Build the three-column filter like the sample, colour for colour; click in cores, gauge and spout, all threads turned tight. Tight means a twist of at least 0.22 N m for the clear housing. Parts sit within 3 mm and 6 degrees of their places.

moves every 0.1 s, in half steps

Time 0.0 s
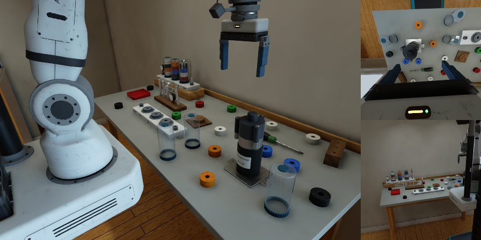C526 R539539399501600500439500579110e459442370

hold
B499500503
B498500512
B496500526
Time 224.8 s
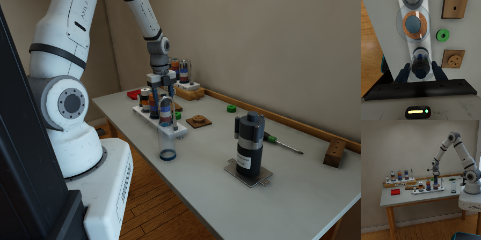C526 R477586469501600500590499543057e452457414

R499500498498610501500
R499500498499604503500
R499500498499566503500
hold
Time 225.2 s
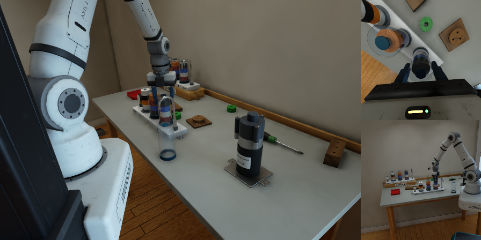C526 R477586469501600500599499486057e452457414

R499500498499504503500
hold
hold
R499500498501496502510
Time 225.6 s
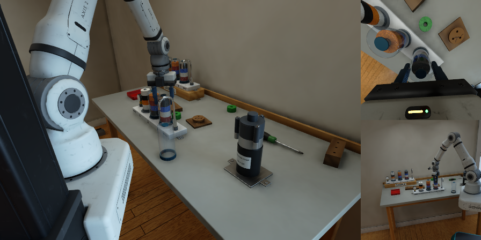C526 R477586469501600500599499485057e452457414

R499500498501486502500
R499500498499450503500
R500500500501412502500
R501500502500394500500
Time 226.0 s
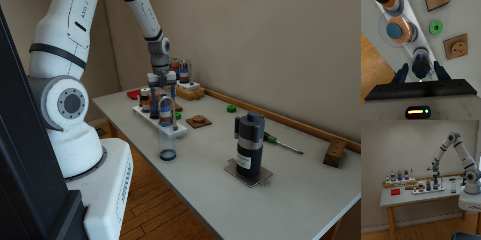C526 R477587469500600500596500529067e452457414

R500498500500390500500
R500498500501390502500
R500500500501390502500
R500500500500390500500
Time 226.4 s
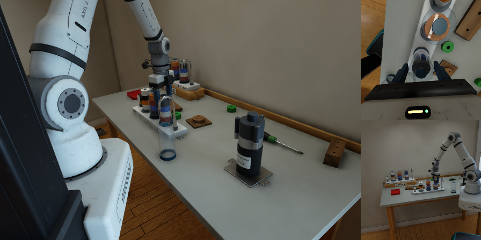C526 R477587469500600500545500589067e452457414

R500500500500390500500
R500500500501390502500
R500500500501390502500
R500500500500390500500
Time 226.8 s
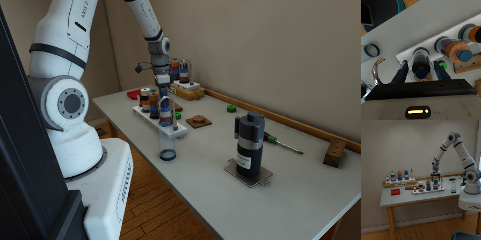C526 R477587469500600500467500594067e452457414

R500500500500390500500
R500500500501390502500
R500498500501392502500
R500498500500392500500
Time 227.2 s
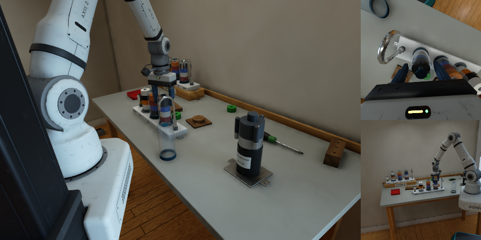C526 R477586469500600500409500542067e452457414

R500500500502390499500
R500500500501390502500
R500500500500390500500
R500500500500390500500
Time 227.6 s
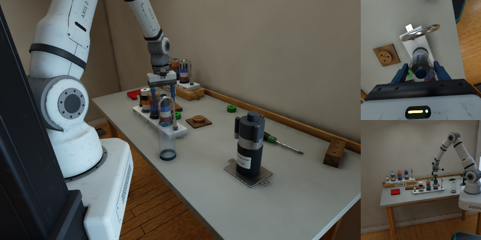C526 R477587469500600500407500463067e452457414

R500500500500390500500
R502500499501390502500
R500500500501390502500
R500500500500390500500
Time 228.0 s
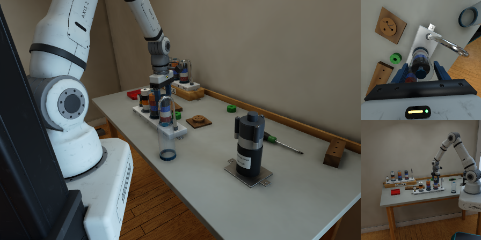C526 R477587469500600500462500407067e453457414

R500498500502390499500
R499498498503390501500
R499500498501390502500
R500500500500390500500
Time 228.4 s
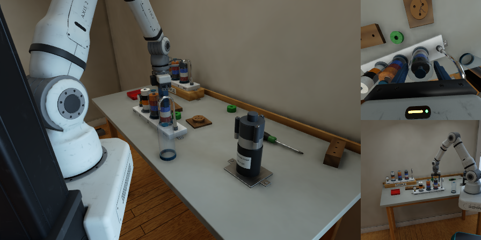C526 R477587469500600500541500409067e452457414

R501500502500398500500
R500500500500430500500
R500500500500466500484
R500500500500486500500
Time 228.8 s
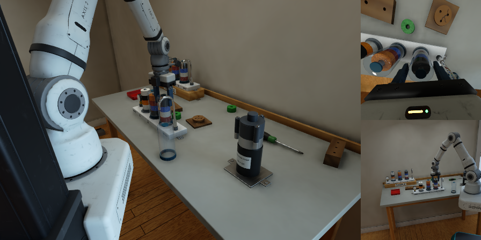C526 R477587469500600500576500435061e452457414

hold
R500500500500508500500
R500500500500524500500
R500500500500558500500
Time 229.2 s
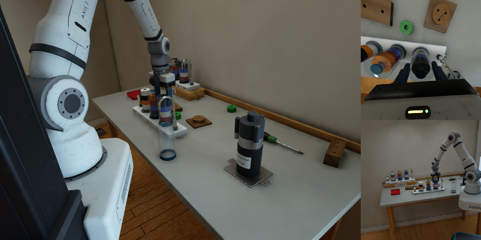C526 R477587469500600500568500427057e452457414

R500500500500590500500
R500500500500604500500
R500500500500606500500
R499500498499608498500
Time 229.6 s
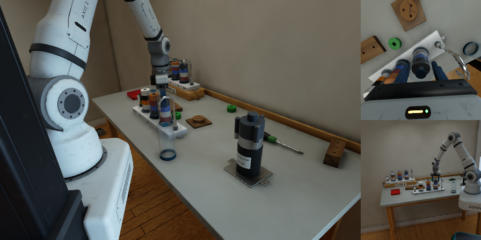C526 R477587469500600500499500400057e452457414

R499500498499610498500
R499500498499608498500
R499500498497608499500
R499500498497608499500
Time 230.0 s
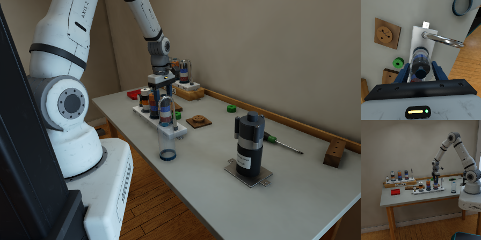C526 R477587469500600501428500431057e452457414

R499500498497608499500
R499500498497608499500
R499500498497608499500
R499500498498608501500
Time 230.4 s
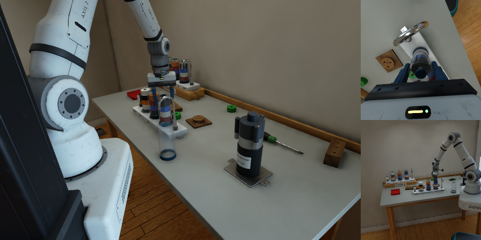C526 R477587469500600501400500503057e452457414

R499500498498608501500
R499500498496608502500
R499500498496610502500
R499500498498610501500
